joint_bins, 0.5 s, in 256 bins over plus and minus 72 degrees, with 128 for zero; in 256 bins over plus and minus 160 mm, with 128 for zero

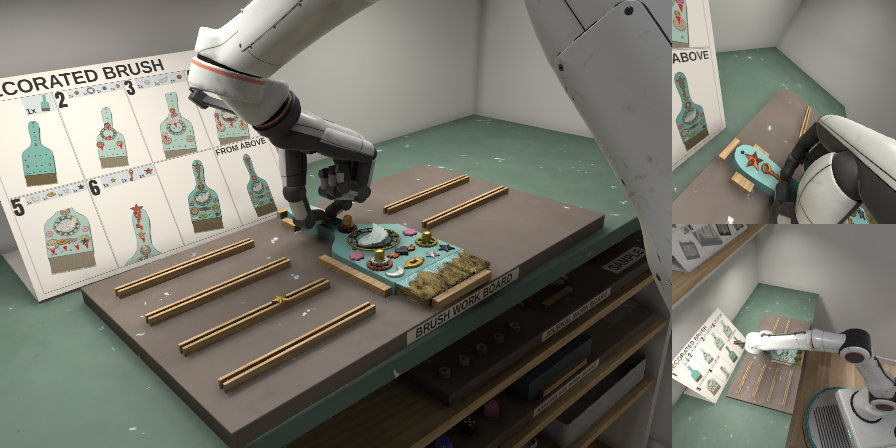R joints 24 33 82 -67 81 79, 587 -395 838, -4 -4 -100, -33 -94 5, 0, tips 25 53 154, 26 79 156, 9 64 89, -14 61 79, -31 59 72. Torso joints 369. Base. Camera 183 320 1205, 44 -80 -41, -89 -46 -4

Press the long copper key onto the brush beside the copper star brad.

127 128 128 128 129 128 0 128 128 128 128 128 128 128 128 128 128 128 128 128 128 128 128 128 128 128
